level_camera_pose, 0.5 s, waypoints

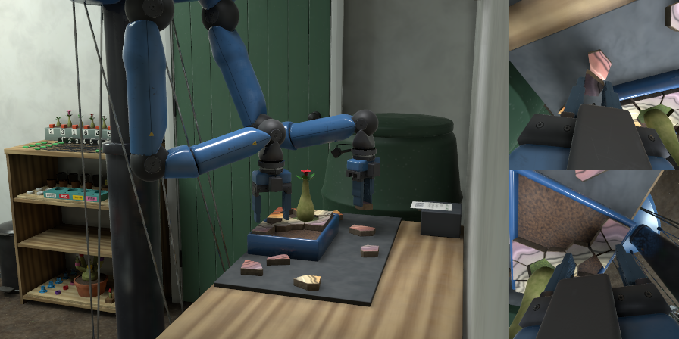R 40 446 1528, 0 100 1, -96 0 -26, 70. L 305 438 1650, 0 100 0, -74 0 -67, 31. Base. Camera 546, 0 20 98, 100 1 0
R510611632500600501404500474070 L576609663500600500426500433031 B500500500

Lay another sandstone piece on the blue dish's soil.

R518612597500600500400500497070 L561608635500600500401500514001
